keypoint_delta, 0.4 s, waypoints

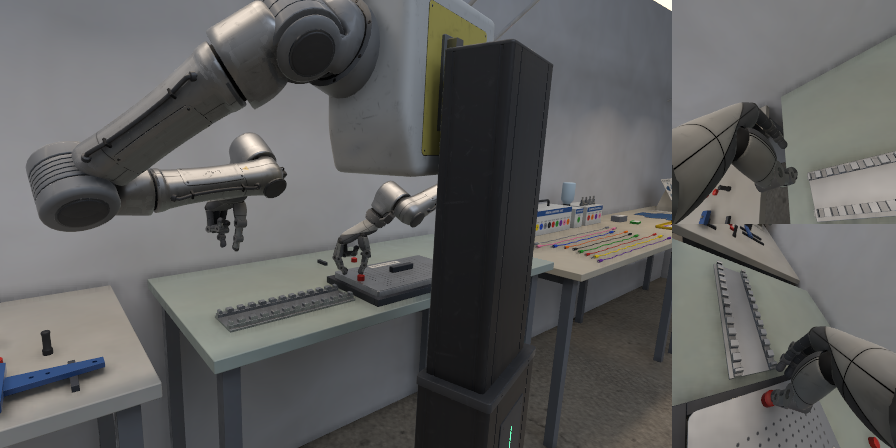R 53 342 1133, 3 100 0, -99 3 15, 28, tips 15 28 135, 25 72 135, 7 73 136, -11 43 71. L -246 225 941, 0 100 0, 78 0 -63, 20, tips 15 -26 134, 17 -76 136, 7 -47 80, -11 -43 71. Base. Camera 1261, 0 18 98, 100 -2 0

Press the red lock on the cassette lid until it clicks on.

R524502496490502501499500500t500501500i500500500m500500500r500500500 L501499500496500504503500498t500500500i500500499m500500500r500500499 B500500500
